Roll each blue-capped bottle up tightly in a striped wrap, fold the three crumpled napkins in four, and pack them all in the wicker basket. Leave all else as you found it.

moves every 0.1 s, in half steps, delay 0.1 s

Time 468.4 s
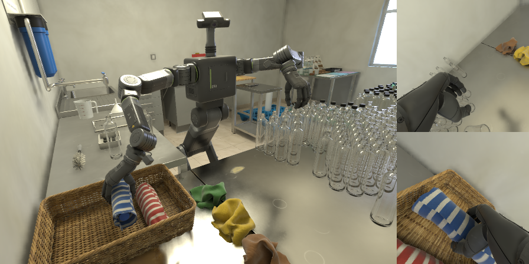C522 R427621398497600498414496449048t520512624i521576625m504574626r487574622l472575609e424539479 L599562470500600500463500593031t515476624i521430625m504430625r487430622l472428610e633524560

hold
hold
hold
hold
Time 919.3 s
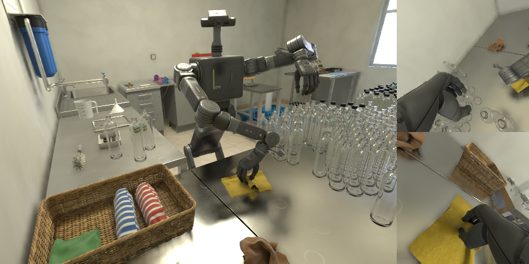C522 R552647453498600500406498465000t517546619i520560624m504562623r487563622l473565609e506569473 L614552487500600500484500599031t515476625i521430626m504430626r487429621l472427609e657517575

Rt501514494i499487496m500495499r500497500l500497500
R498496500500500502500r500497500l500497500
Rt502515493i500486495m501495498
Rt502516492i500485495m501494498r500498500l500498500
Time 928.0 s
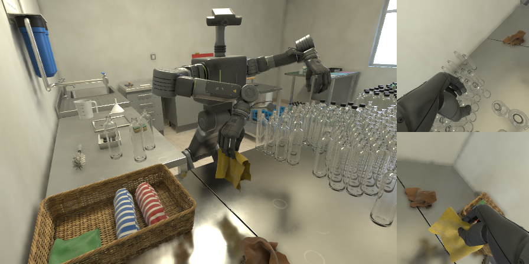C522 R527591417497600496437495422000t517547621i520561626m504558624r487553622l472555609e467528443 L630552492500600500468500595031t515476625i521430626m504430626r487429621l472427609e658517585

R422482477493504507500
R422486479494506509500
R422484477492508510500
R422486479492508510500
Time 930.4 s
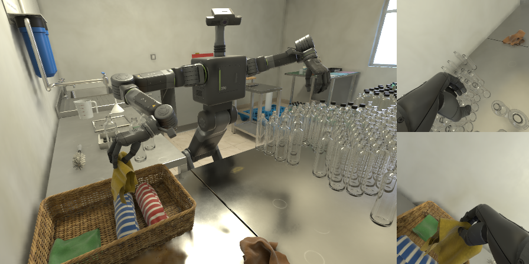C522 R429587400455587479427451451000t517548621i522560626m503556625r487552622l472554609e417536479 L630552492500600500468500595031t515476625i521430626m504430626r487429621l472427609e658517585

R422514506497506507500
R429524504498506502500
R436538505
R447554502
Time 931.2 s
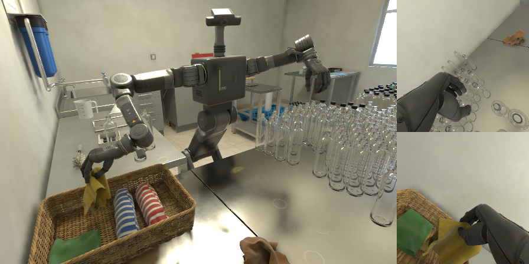C522 R403603401451585481426449457000t517548621i523560626m504556625r487552622l472554609e414537484 L630552492500600500468500595031t515476625i521430626m504430626r487429621l472427609e658517585

R490534502502500498500
R494518501
hold
R502498502
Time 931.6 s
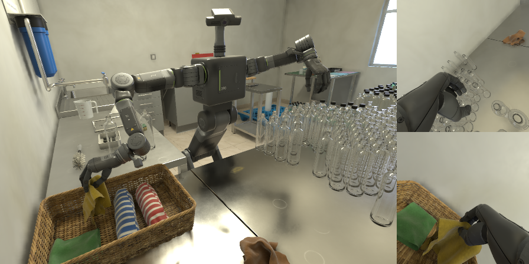C522 R401611401453586482425450456000t517548621i523560626m504556625r487552622l472554609e416537481 L630552492500600500468500595031t515476625i521430626m504430626r487429621l472427609e658517585

hold
hold
hold
hold
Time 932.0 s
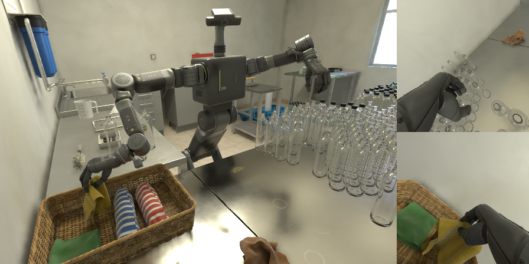C522 R401611401453586483425450456000t517548621i523560626m504556625r487552622l472554609e416537480 L630552492500600500468500595031t515476625i521430626m504430626r487429621l472427609e658517585

R504496501
R506496501
hold
hold
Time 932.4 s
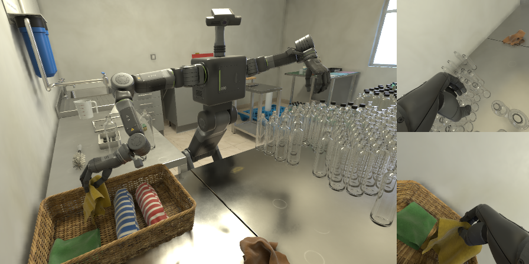C522 R401611401453586483425450456000t517548621i523560626m504556625r487552622l472554609e416537480 L630552492500600500468500595031t515476625i521430626m504430626r487429621l472427609e658517585

hold
hold
hold
hold
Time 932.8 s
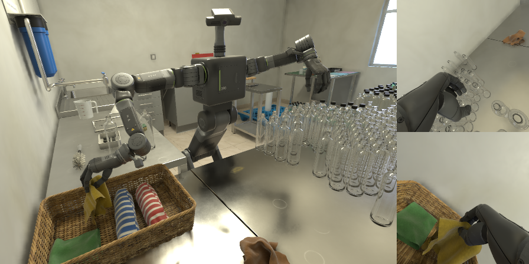C522 R401611401453586483425450456000t517548621i523560626m504556625r487552622l472554609e416537480 L630552492500600500468500595031t515476625i521430626m504430626r487429621l472427609e658517585

hold
hold
hold
hold
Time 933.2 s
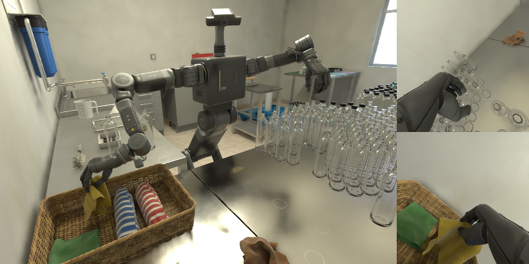C522 R401611401453586483425450456000t517548621i523560626m504556625r487552622l472554609e416537480 L630552492500600500468500595031t515476625i521430626m504430626r487429621l472427609e658517585

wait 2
R502484502498500500500
R502470502
R502450502498498502500
R504436501499496504500
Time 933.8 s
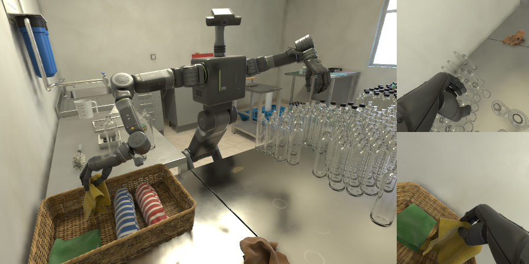C522 R401608401453586482425450457000t517548621i523560626m504556625r487552622l472554609e415537482 L630552492500600500468500595031t515476625i521430626m504430626r487429621l472427609e658517585

R506424501497494505500
R510418500496492503500
R524420497498490500500
R540426496498490498500
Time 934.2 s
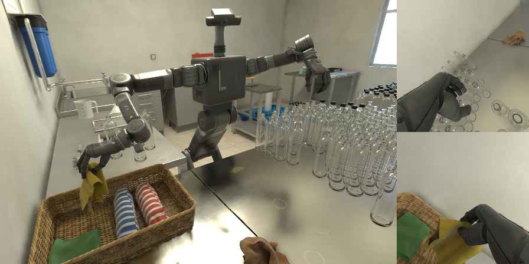C522 R402595401452585479428448455000t517548621i523560626m504556625r487552622l472554609e412537489 L630552492500600500468500595031t515476625i521430626m504430626r487429621l472427609e658517585

R556436495497488496500
R564442495495488497500
R571448496497488496500
R573452496497488496500
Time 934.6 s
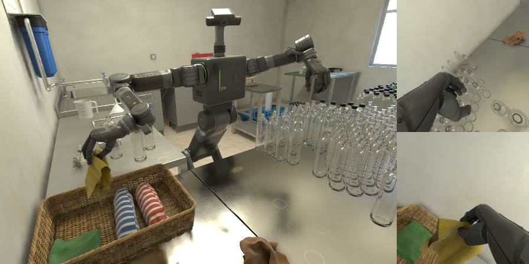C522 R412582400455585473431448450000t517548621i523560626m504556625r487552622l472554609e410537492 L630552492500600500468500595031t515476625i521430626m504430626r487429621l472427609e658517585

R573456498499488494500
R575456499499486494500
R576458501499486496500
R576458501501484496500
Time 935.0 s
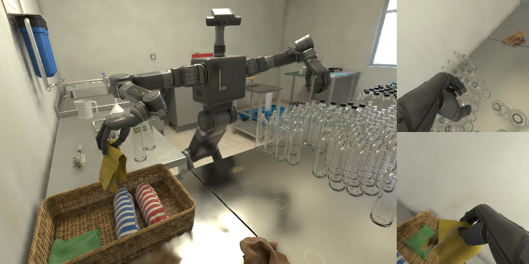C522 R427573399461586469433450445000t517548621i523560626m504556625r487552622l472554609e412537489 L630552492500600500468500595031t515476625i521430626m504430626r487429621l472427609e658517585

R576460503503482495500
R576460503505480495500
R578462505507480493500
R578464505508478490500
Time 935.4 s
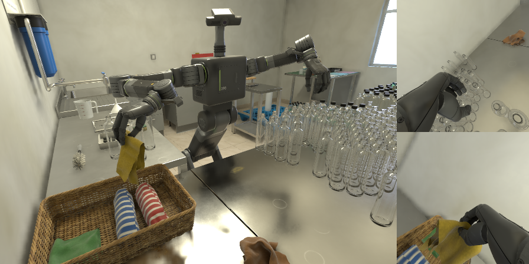C522 R442565399467588466439453436000t517548621i523560626m504556625r487552622l472554609e414536485 L630552492500600500468500595031t515476625i521430626m504430626r487429621l472427609e658517585

R578466505508476490500
R578466505509476492500
R578468505509474492500
R579470507510474490500
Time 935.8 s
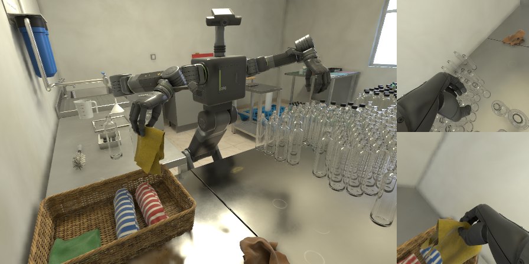C522 R458559400478592467447460425000t517548621i523560626m504556625r487552622l472554609e416535480 L630552492500600500468500595031t515476625i521430626m504430626r487429621l472427609e658517585

R579470508510472490500
R579470508510472490500
R580470510512470489500
R578472511512472489500
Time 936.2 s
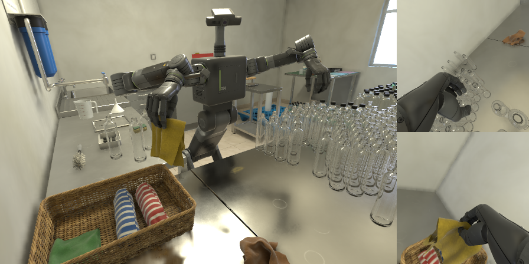C522 R474553402491595470460469414000t517548621i523560626m504556625r487552622l472554609e420533474 L630552492500600500468500595031t515476625i521430626m504430626r487429621l472427609e658517585

R578472513511470492500
R581472516511470492500
R578474521509470494500
R576474523509468494500e526480478
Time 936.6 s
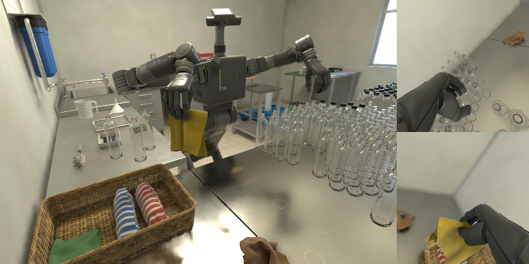C522 R490548404502597477478478405000t517548621i523560626m504556625r487552622l472554609e425531468 L630552492500600500468500595031t515476625i521430626m504430626r487429621l472427609e658517585

R575474526507466496500
R573472528505468497500
R571476528506466499500
R567476529506466501500
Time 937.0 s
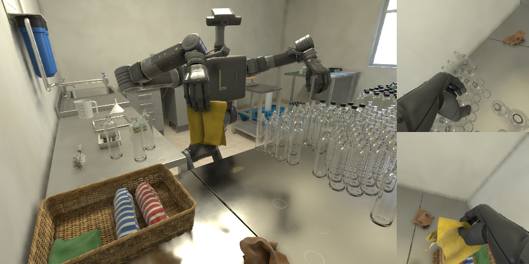C522 R505543409509598484499484401000t517548621i523560626m504556625r487552622l472554609e430527464 L630552492500600500468500595031t515476625i521430626m504430626r487429621l472427609e658517585

R561478529506466501500
R557478529506466501500
R553482530505466503500
R553482530505466503500
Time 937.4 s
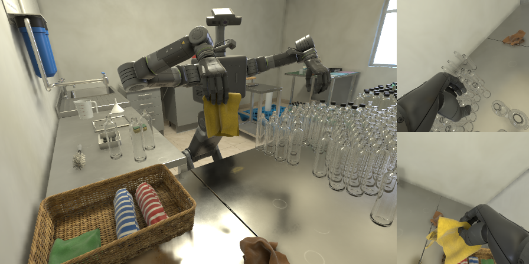C522 R518539415511599490522488403000t517548621i523560626m504556625r487552622l472554609e435524459 L630552492500600500468500595031t515476625i521430626m504430626r487429621l472427609e658517585

R549484531505466503500e524480487
R545484530505470503500
R529488521502480502500
hold
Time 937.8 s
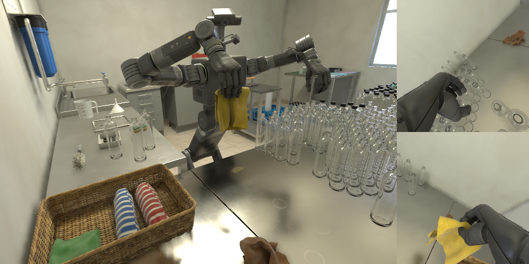C522 R528536421510599496544492411000t517548621i523560626m504556625r487552622l472554609e440521456 L630552492500600500468500595031t515476625i521430626m504430626r487429621l472427609e658517585

R500498502500498500500
hold
hold
hold
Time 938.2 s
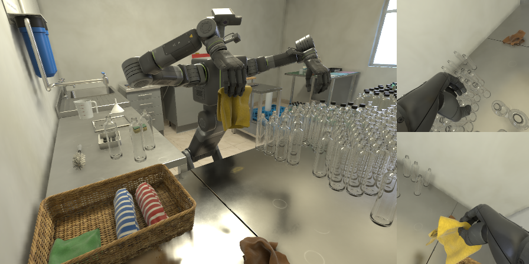C522 R529536422510599497547493412000t517548621i523560626m504556625r487552622l472554609e441520456 L630552492500600500468500595031t515476625i521430626m504430626r487429621l472427609e658517585

hold
R499500504 L503500504
hold
hold
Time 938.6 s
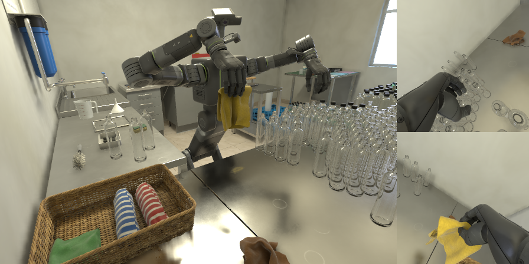C522 R529536422510599497547493412000t517548621i523560626m504556625r487552622l472554609e441520456 L631552492500600500468500595031t515476625i521430626m504430626r487429621l472427609e658517585

L500498502
hold
hold
R513494512500490502500
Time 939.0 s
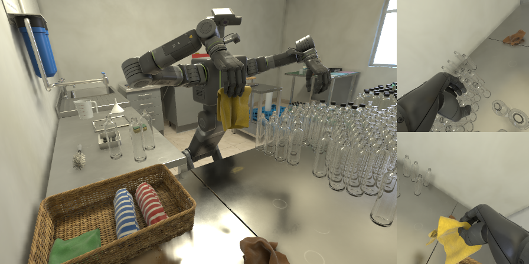C522 R529536422510599497547493412000t517548621i523560626m504556625r487552622l472554609e441521456 L631552492500600500468500595031t515476625i521430626m504430626r487429621l472427609e658517586

R524490520501480504500
R529490523501478504500
R522492518500484502500 L502498502
R515494513500486502500 L502496498498500502500
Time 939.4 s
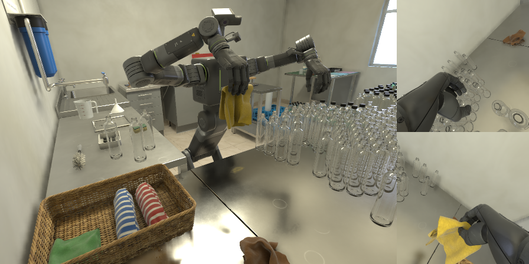C522 R533535425508600498556494417000t517548621i523560626m504556625r487552622l472554609e443520455 L631552492500600500468500595031t515476625i521430626m504430626r487429621l472427609e658517586

R511494512500486500500 L502494491495500507500t500501500i500499500r500499500
R513494514500480500500 L503492485494500511500
R516492519498474500500 L506488478493500516500m500499500l500499500
R521488522496470501500 L505486474491500518500
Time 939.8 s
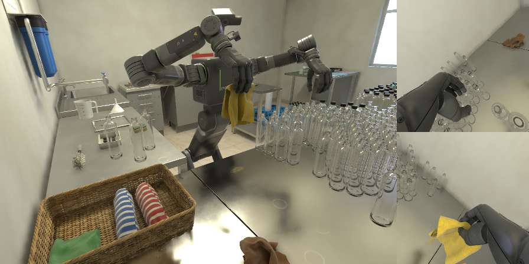C522 R536534427507600499565495424000t517548621i523560626m504556625r487552622l472554609e444519454 L631551490496600498468501595032t515477625i521429626m504430626r487429622l472427609e658518586

R523488524496468499500 L505486473490500520500t500501500i500499500m500499500r500499500
R524488526498466498500 L505486473488500521500
R522490526498466500500 L502484471488502521500t500502500i500499500m500499500r500499500l501499500
R522490526498466500500 L500484471490502520500t500501500
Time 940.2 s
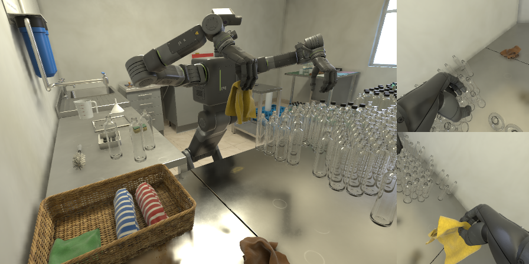C522 R540532431508600498580493440000t517548621i523560626m504556625r487552622l472554609e446519453 L632549484482598492468502595034t515478625i521428626m504429626r487428622l472427609e659519585

R521490524496466501500e509492496 L500486471492502520500t500501500i500499500m500499500r500499500l500498500
R521490524496464499500 L498484472492502522500
R522490526498464498500 L496486472492504522500t500502500i500499500m500499500r500499500
R522492526498466500500 L494486473492504522500r500499500l500499500
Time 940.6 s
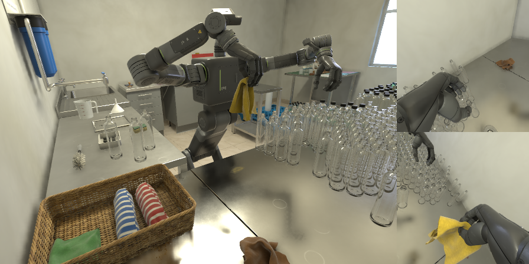C522 R544531436508600498592492461000t517548621i523560626m504556625r487552622l472554609e448518452 L631546478468594486469503595036t515479625i521427626m504428626r487427622l472425609e659521582

R520490527498466500500 L492484473492504522500i500499500m500498500r500499500l500499500
R518490527498466498500 L491484475494504522500r500499500
R518492527498466498500 L489484478496506521500t500501500i500498500r500499500l500499500
R518494527498464498500 L488484480498506519500r500499500
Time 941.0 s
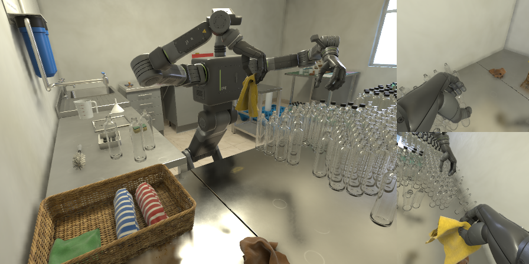C522 R549529441508600498598492485000t517548621i523560626m504556625r487552622l472554609e452518450 L629543472454587483471503596039t515480625i521426626m504426626r487426622l472424609e659524578

R518494527498464500500 L486484482498508519500m500499500r500499500l500499500
R516494527500466500500 L482486483500508520500t501501500
R516494527500466498500 L481486486500508520500r500499500l500499500e497504474
R513494526500466498500 L481486487502510518500e496500478
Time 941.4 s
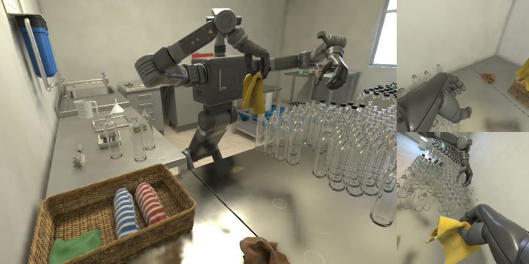C522 R553528446509600499599491509000t517548621i523560626m504556625r487552622l472554609e457518448 L626540468441580485476500597041t515481624i521425626m504425626r487425622l472423609e658526573

R513496526500466498500 L479484486502510518500t500501500i500499500r500499500l500499500e495504475
R511498526500466498500 L477486486502512520500
R513494526499466496500 L474482485500514520500t500501500m500499500
R513496524499466496500e523498493 L474486485500516520500
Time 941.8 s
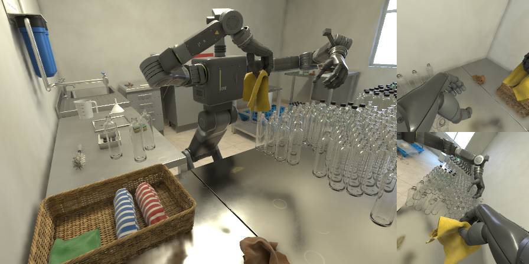C522 R555528451510599501594490532000t517548621i523560626m504556625r487552622l472554609e462519446 L622537465431571491483496599042t515482624i521424626m504425626r487424622l472422609e657527568

R511496524499466496500e527500492 L472488483500516518500t500501500r500499500l500499500
R509496525501464496500e529502492 L470486484500516518500
R509498525501464496500 L468488484500516520500i500499500
R509498525501466496500 L468488484500518520500
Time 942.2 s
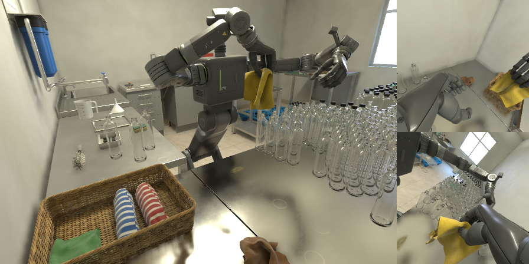C522 R558527456512599504583488554000t517548621i523560626m504556625r487552622l472554609e467520444 L616534461421561499495495600044t515483624i521424626m504424626r487423622l472421609e656529560

R509496525501466496500 L466488484500520520500t500501500m500499500
R509496525503466495500 L464486483498520521500
R509496523503466493500 L464488483498520521500r500499500l500499500
R507498523503466493500 L464488483500520520500
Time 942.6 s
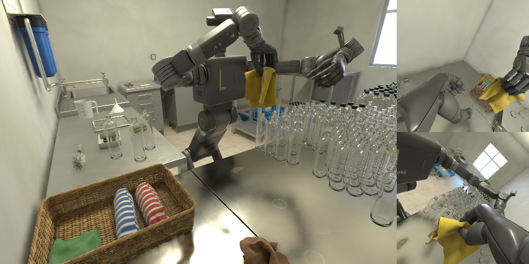C522 R560527460514599508567484572000t517548621i523560626m504556625r487552622l472554609e473521443 L609532458414550510509495599045t515483624i521423626m504423626r487423622l472421609e652533551

R504498522501466494500 L464488485500522520500
R504498522501468496500 L465488487500520518500
R506498519501472496500 L467490488499518516500i500499500
R503498516502478498500 L474492491498514513500
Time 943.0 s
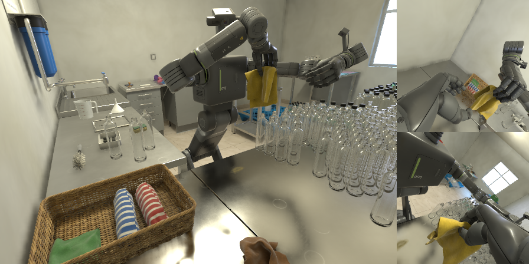C522 R562527464516598513548481586000t517548621i523560626m504556625r487552622l472554609e480523442 L602529455410537523524498597045t515483624i521423626m504423626r487422622l472420609e646536541

R502498512502484498500e512500500 L480494494500510510500
R502498508 Le486510480
L496496503500502502500
hold
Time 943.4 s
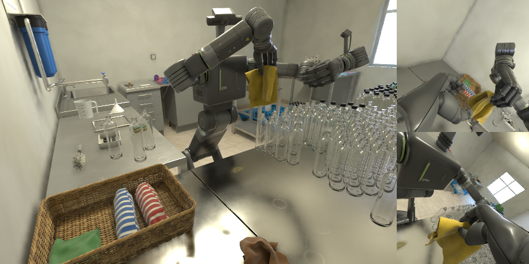C522 R562527466516597516537479590000t517548621i523560626m504556625r487552622l472554609e483523442 L598528453410531530531500595046t515483624i521422626m504423626r487422622l472420609e642538536

hold
hold
hold
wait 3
L494498501500502500500t500501500m500499500l500499500
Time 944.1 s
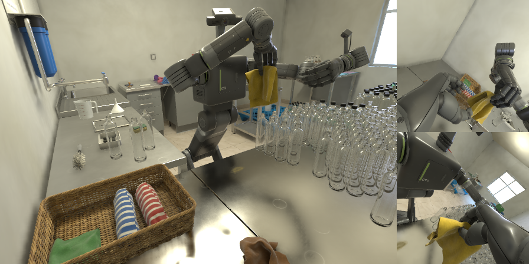C522 R562527466516597516537479590000t517548621i523560626m504556625r487552622l472554609e483523442 L598528453410531530531500595046t515483624i521422626m504423626r487422622l472420609e642539535

L487500498500506500500t500502500i500499500r500499500
L478500494500510502500
L472502491501510504500t500502500i500498500m500498500r500498500l500498500
L465502491501512504500
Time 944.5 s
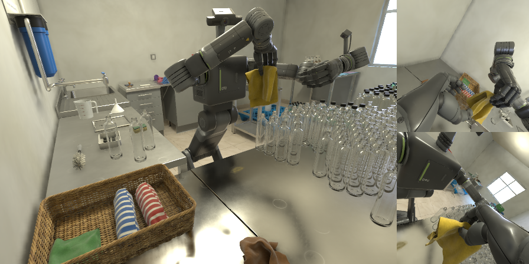C522 R562527466516597516537479590000t517548621i523560626m504556625r487552622l472554609e483523442 L596528452411530533535500594048t515485624i521422626m504422626r487421622l472419609e640538533

L464504493501514504500t500502500i499498500r500498500l501498500e464508464
L462504493501514504500m500499500
L462506495503512504500t500502500i500498500m500498500r500498500l500498500
L463504497503512504500
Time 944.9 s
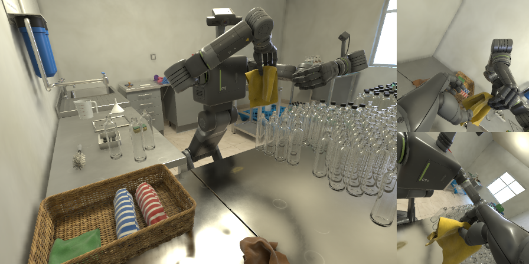C522 R562527466516597516538479590000t517548621i523560626m504556625r487552622l472554609e483523442 L589529450413527541543500590052t515487624i521420626m504420626r487419622l473417609e634540526

L463504499501510504500t500502500i500498500m500498500r500498500l500498500
L462506502500508502500t500502500r500498500
L462506504500506502500i500498500m500498500l500499500
L463506508
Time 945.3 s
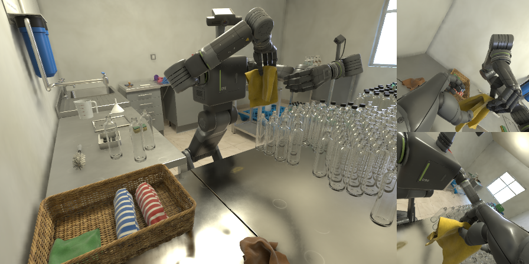C522 R562527466516597516537479590000t517548621i523560626m504556625r487552622l472554609e483523442 L582531450416525548549500587056t515489625i521418626m504418626r487417622l472415609e629540522

L465506509
L468508515
L467508519
L470508522
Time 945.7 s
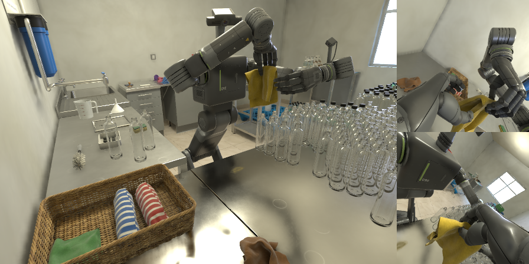C522 R562527466516597516537479590000t517548621i523560626m504556625r487552622l472554609e483523442 L575532451416524549551500586058t515489625i521416626m504417626r487417622l472414609e628544523

L470506522
L474506524
L476506523
L484504520e510506510
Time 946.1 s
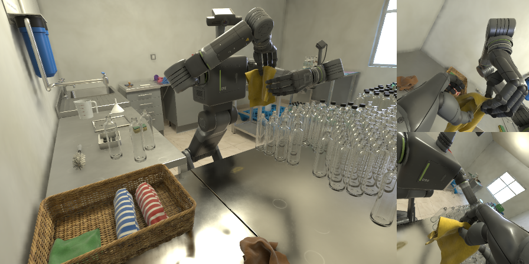C522 R562527466516597516537479590000t517548621i523560626m504556625r487552622l472554609e483523442 L568534455416524549551500586058t515489625i521416626m504417626r487417622l472414609e631548525

L487502515
hold
hold
L501498504
